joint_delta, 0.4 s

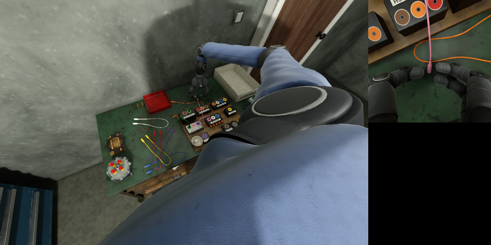R joints 46 62 -62 74 -80 -7 47, 646 -640 870, -15 13 -98, 66 75 0, 23, tips 0 -23 158, 15 22 160, -15 22 160. Torso joints 941. Base. Head -39 58. Camera 109 -54 1742, 41 -33 -85, -63 -77 0

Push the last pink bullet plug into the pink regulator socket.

R563455384379486620462501t500500500i500500500m500500500 B500500499 E501500
